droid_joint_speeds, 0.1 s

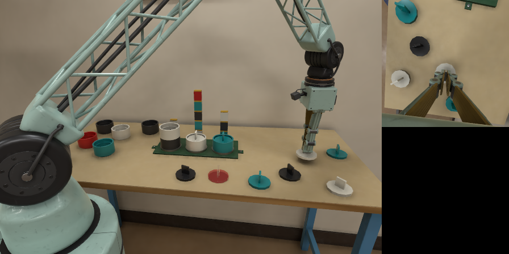R joints 64 45 91 0 44 36, 398 -771 845, 0 -1 -100, 98 -19 0, 5. Torso joints 33. Base. Camera -392 -301 1289, 92 -3 -39, -5 -100 -3

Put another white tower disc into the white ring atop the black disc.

[-0.17, -0.25, 0.30, 0.00, -0.01, -0.33, 1.00, 0.000, 0.000, 0.000, 0.00]
